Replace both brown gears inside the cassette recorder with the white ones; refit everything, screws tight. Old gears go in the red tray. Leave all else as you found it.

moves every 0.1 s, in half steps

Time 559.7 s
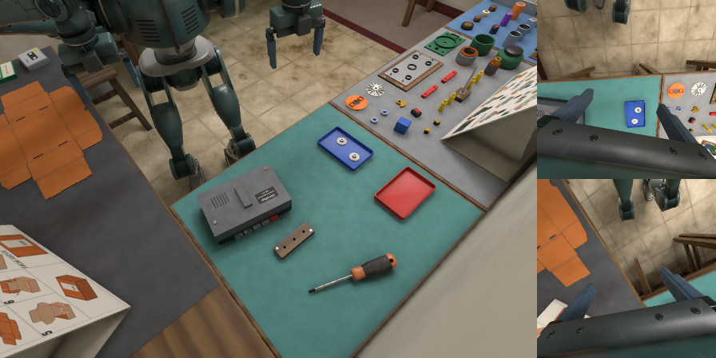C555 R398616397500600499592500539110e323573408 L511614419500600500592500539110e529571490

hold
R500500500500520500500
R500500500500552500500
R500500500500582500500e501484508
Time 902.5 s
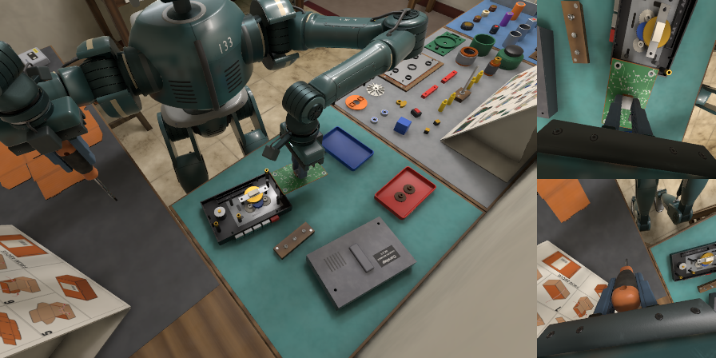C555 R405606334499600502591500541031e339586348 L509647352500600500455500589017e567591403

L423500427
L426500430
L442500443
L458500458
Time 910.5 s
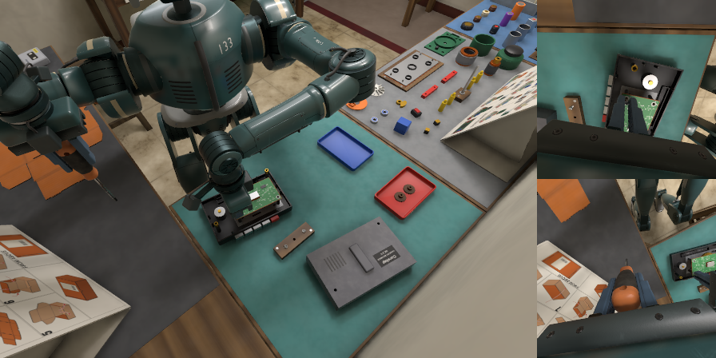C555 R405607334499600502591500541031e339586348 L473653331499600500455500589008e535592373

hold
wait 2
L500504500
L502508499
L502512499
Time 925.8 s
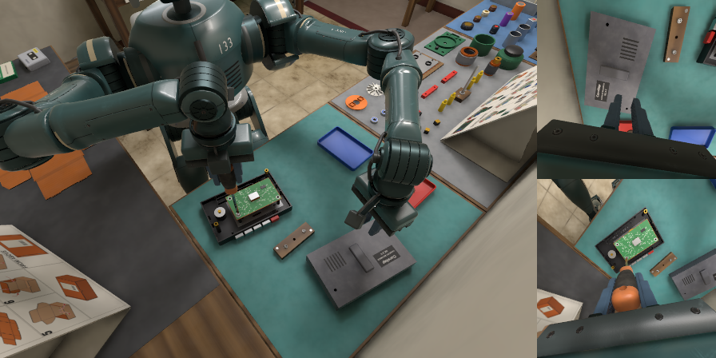C555 R474617330498600502598501521031e401577325 L544642315500600500455500589018e557593389

R503500501500412500500
R501508502502446499500
R500514500500484500500
R499512498500532500500
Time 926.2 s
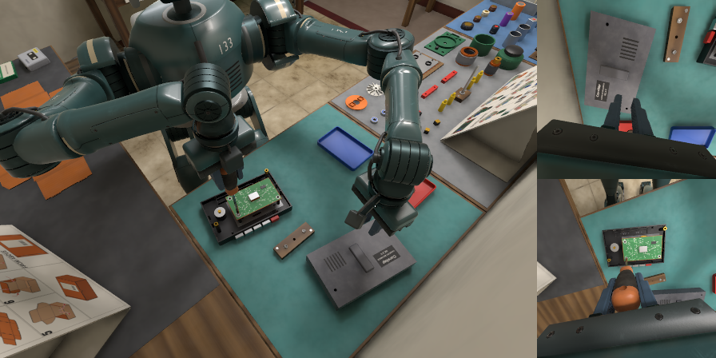C555 R475619330498600502581501558031e402580324 L544642315500600500455500589018e557593389

R499506498500568500500
R497504499500596500500e488480507
R497504499498610501500
R498504501498618501500
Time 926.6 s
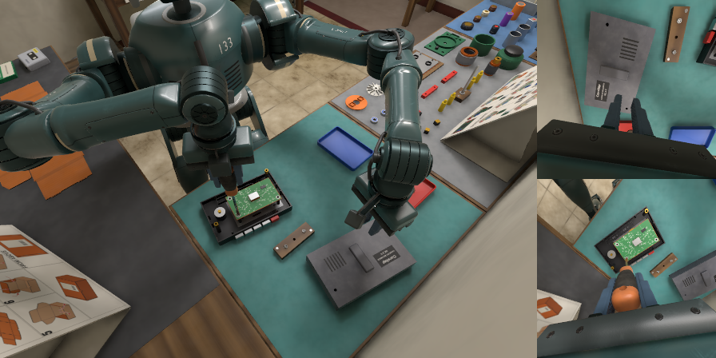C555 R474619330499600502600501501031e400577326 L544642315500600500455500589018e557593389

R498504501498618501500
R497504499498620501500e489474511
R497504499500618500500
R498504501498620501500
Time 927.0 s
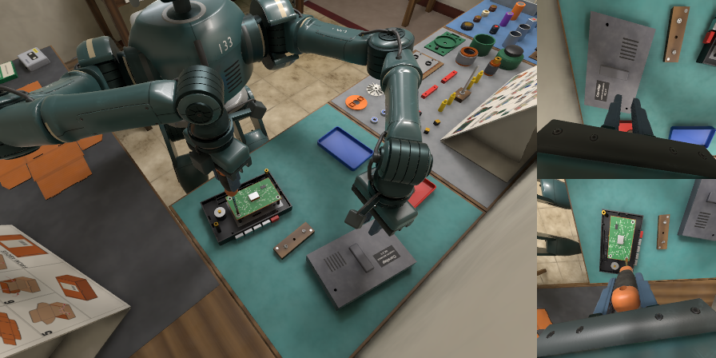C555 R474619330501600502568501427031e398572327 L544642315500600500455500589018e557593389

R501504502498620501500e494470517
R501504502498620501500
R500504500498620501500
R500504500498618501500e499468520
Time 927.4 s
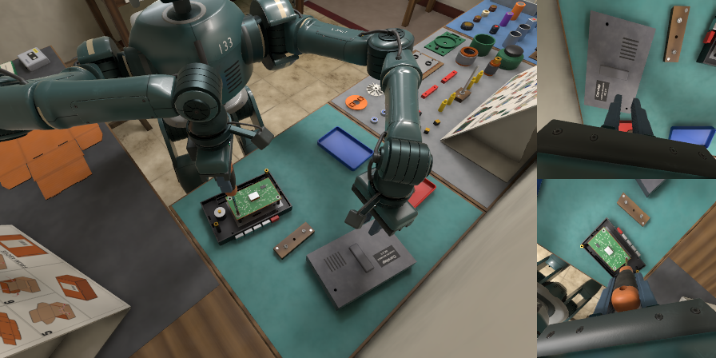C555 R474619330502600500490500400031e397566331 L544642315500600500455500589018e557593389

R501504502498618501500
R501504502498618501500
R501504502498618501500e508464527
R503504501499620503500
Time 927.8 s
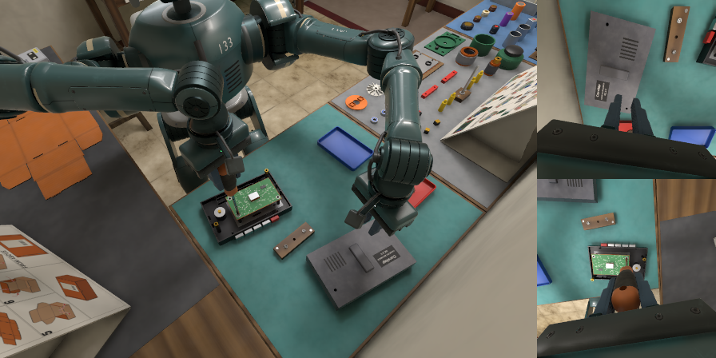C555 R473619330501600498419500441031e397559335 L544642315500600500455500589018e557593389

R503504501499618503500
R503504501498616501500
R502504499498618501500e515466533
R502504499499620503500
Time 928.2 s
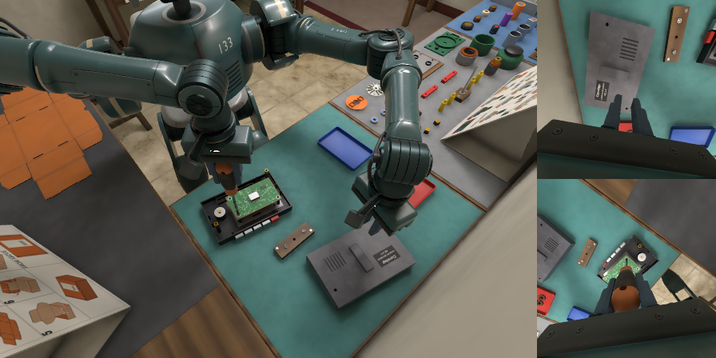C555 R474619330500600497402500519031e400553341 L544642315500600500455500589018e557593389

R502504499499618503500
R502504499498606501500
R502504499498590501500
R502504499500556500500
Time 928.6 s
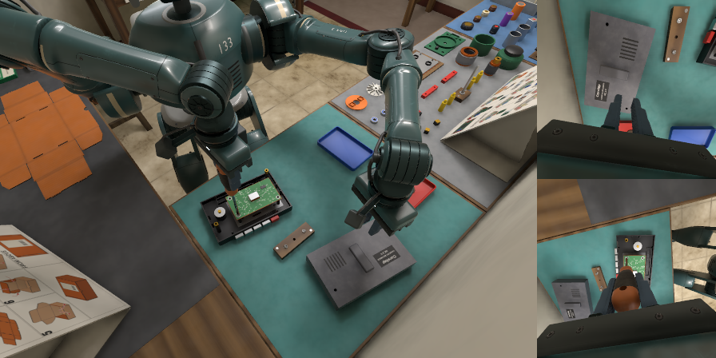C555 R474618330498600497442501581031e403547348 L544642315500600500455500589018e557593389

R500504500500522500500
R500504500500504500500
hold
hold
R500496500
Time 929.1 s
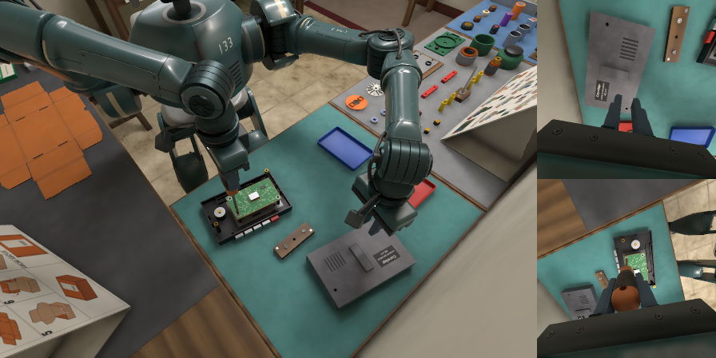C555 R474618330498600497450501586031e404547349 L544642315500600500455500589018e557593389

R500490500500494500500
R500488500500466500500
R498494501500432500500e490512485
R498498501502404499500
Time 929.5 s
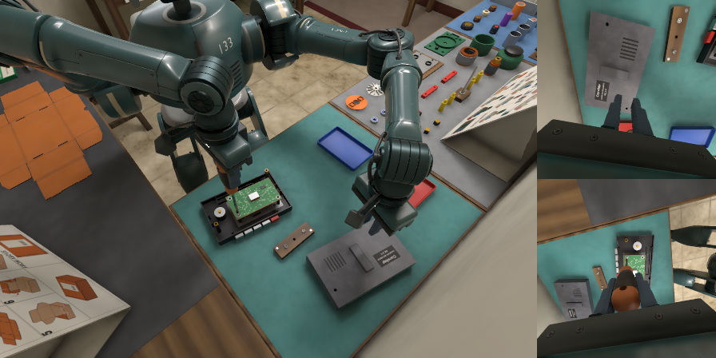C555 R474617330498600497431501572031e403548347 L544642315500600500455500589018e557593389

R498500501502390499500
R497500499502386499500
R497500499502384499500e484528470
R497500499501382497500
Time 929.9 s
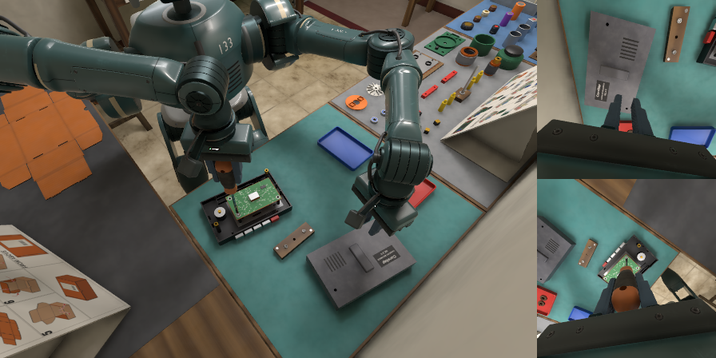C555 R474617330499600497400499500031e399554340 L544642315500600500455500589018e557593389

R498500501501384497500
R497500499502384499500
R499500498500382500500e493532477
R499500498500382500500
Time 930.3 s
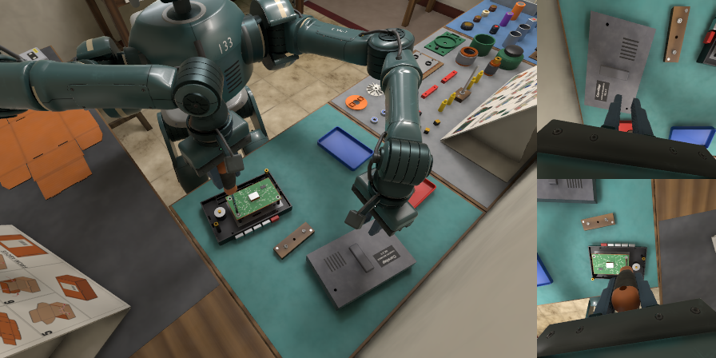C555 R474617330501600498433499426031e397561334 L544642315500600500455500589018e557593389

R499500498502382499500
R501498497502382499500e498530479
R501500497501384497500
R502500499501382497500
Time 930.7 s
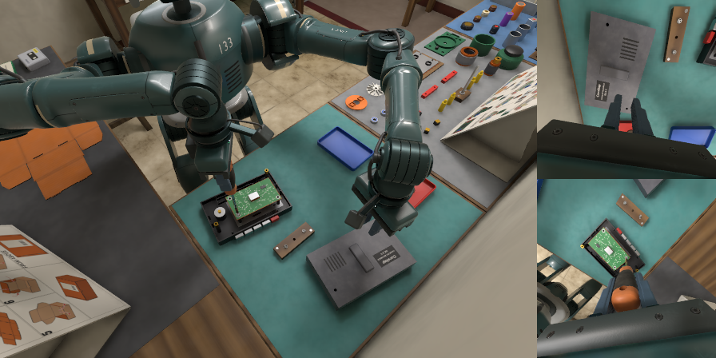C555 R474617330502600500510500401031e397567330 L544642315500600500455500589018e557593389

R501500497502382499500e505528485
R501500497500384500500
R502500499500382500500
R503500501502384499500e511522489
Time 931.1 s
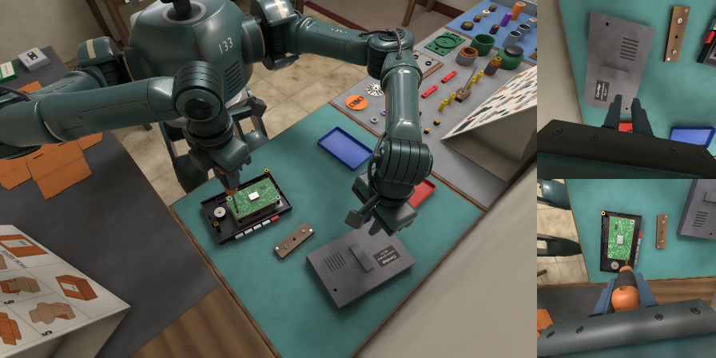C555 R474617330500600501581501442031e398573327 L544642315500600500455500589018e557593389

R504500500502384499500
R503498501502382499500
R503500501500384500500
R503500501499396498500e509516495
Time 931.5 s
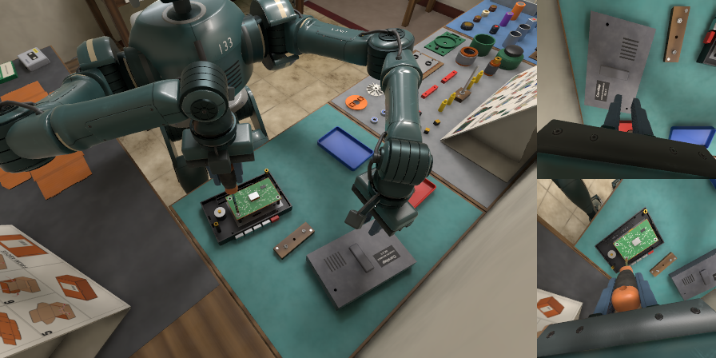C555 R475617330498600502598501521031e401578325 L544642315500600500455500589018e557593389

R503502501502412499500
R500508500500446500500
R500514500500484500500
R498510501500530500500
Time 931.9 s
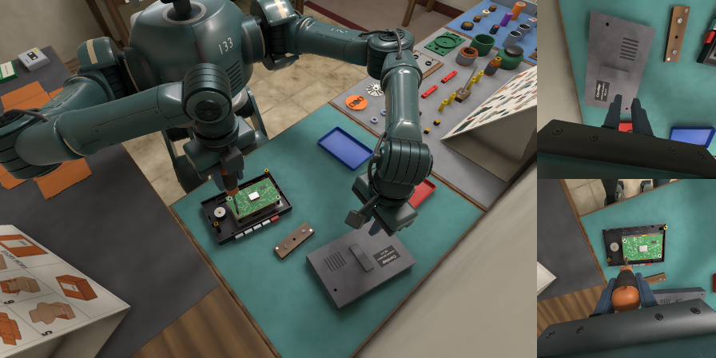C555 R475619330498600501582501558031e402581324 L544642315500600500455500589018e557593389

R499506498500568500500
R499504498500596500500e487484505
R497504499498612501500
R497504499498618501500
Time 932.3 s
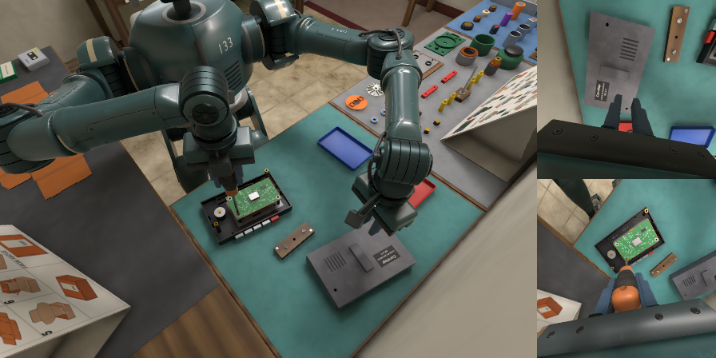C555 R474619330499600502600501501031e400578325 L544642315500600500455500589018e557593389

R498504501498618501500e486476509
R498504501498618501500
R498504501498618501500
R498504501500618500500e490474512
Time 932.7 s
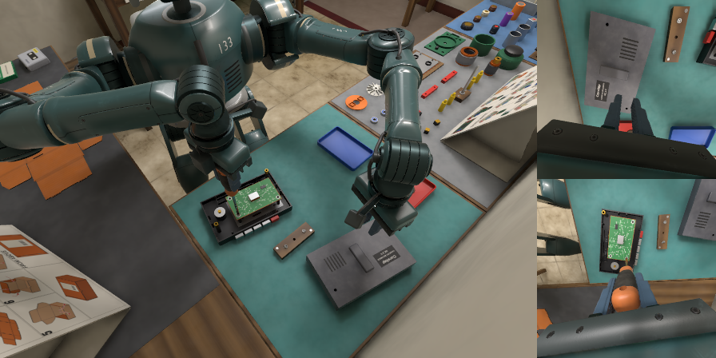C555 R474619330501600501568501427031e398573327 L544642315500600500455500589018e557593389

R498504501498620501500
R499504503498620501500
R501504502498620501500
R500504500498618501500e499468520
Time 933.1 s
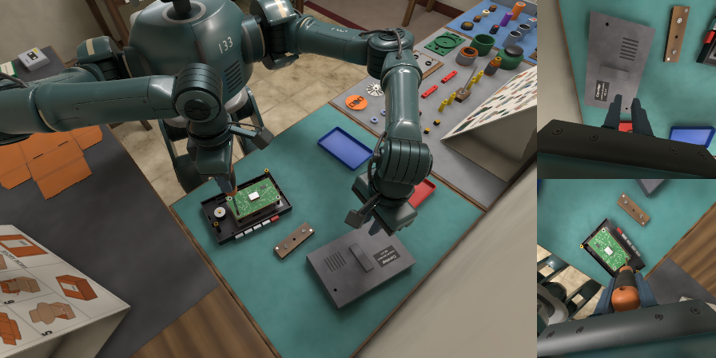C555 R474619330501600500490500400031e397567330 L544642315500600500455500589018e557593389

R501504502498618501500
R501504502498618501500
R501504502498618501500e506466526
R502504499498620501500
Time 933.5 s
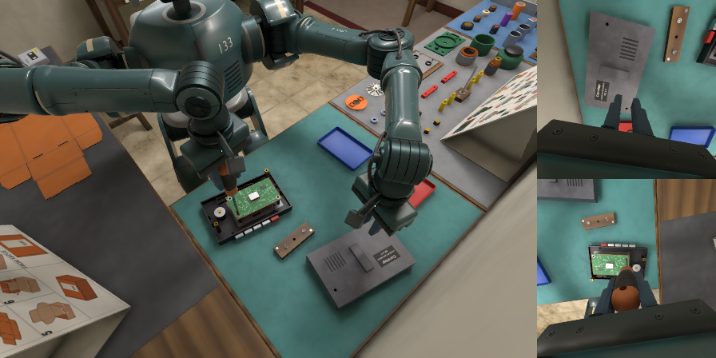C555 R474619330501600498420500440031e397561335 L544642315500600500455500589018e557593389

R503504501498620501500
R503504501498618501500
R502504499498618501500e516464530
R502504499498618501500
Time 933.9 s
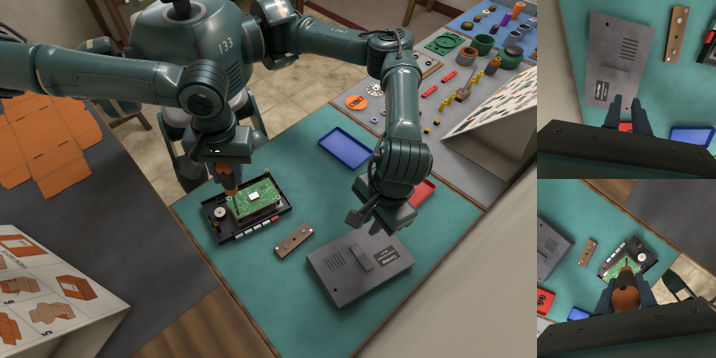C555 R474619330499600497402500520031e400554340 L544642315500600500455500589018e557593389

R504504499498618501500
R504504499499606503500
R502504499500590500500
R500504500500554500500
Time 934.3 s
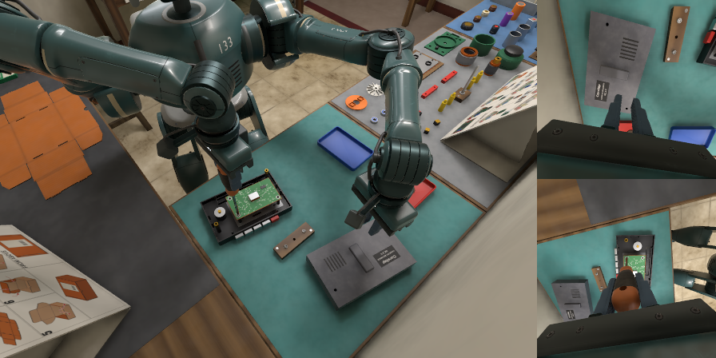C555 R474619330498600498442501581031e403548346 L544642315500600500455500589018e557593389

R500504500500520500500
R500504500500504500500
R500504500
hold
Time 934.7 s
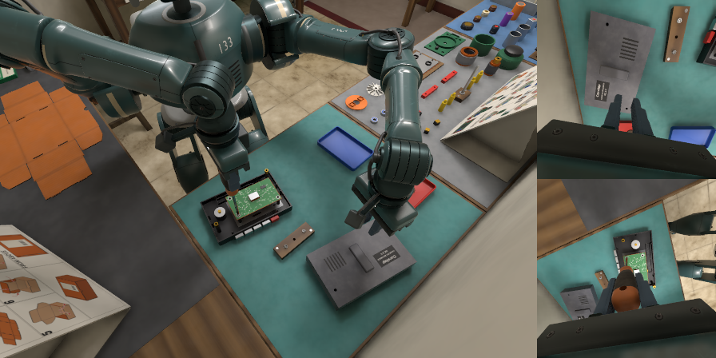C555 R474619330498600497450501586031e403548347 L544642315500600500455500589018e557593389

R500496500
R500490500500494500500
R500488500500466500500e495504498
R500494500502432499500e491514486
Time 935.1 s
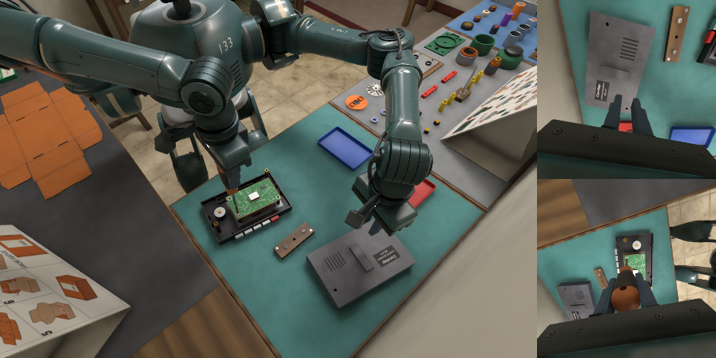C555 R474617330498600497437501577031e403548347 L544642315500600500455500589018e557593389

R497498499502404499500
R497500499502390499500
R498500501500386500500
R498500501500384500500
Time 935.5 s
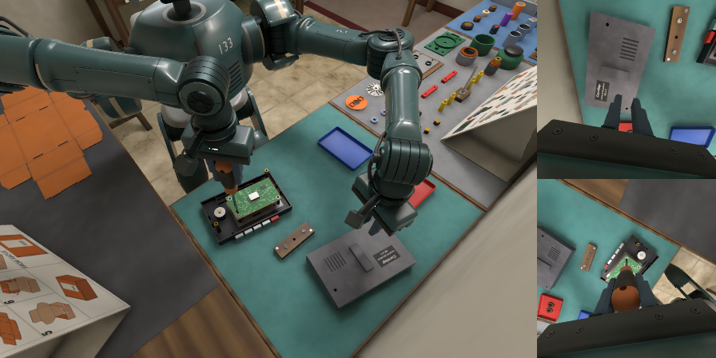C555 R474617330499600497401499510031e400554341 L544642315500600500455500589018e557593389

R497500499502384499500e487528473
R497500499502384499500
R499500498502382499500
R499500498502382499500
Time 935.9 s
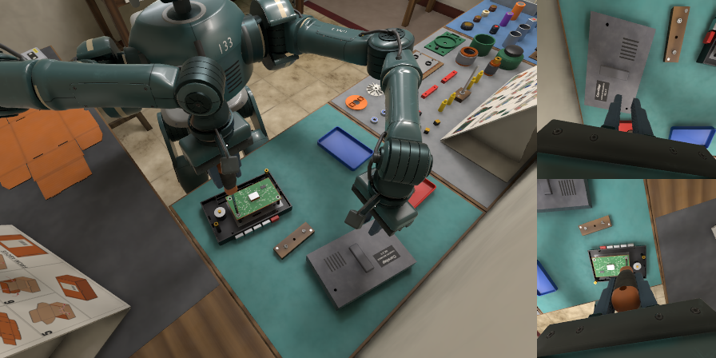C555 R474617330500600498426499433031e398560335 L544642315500600500455500589018e557593389

R499500496502382499500
R499498498501384497500e495528481
R499498498501384497500
R500500500502384499500
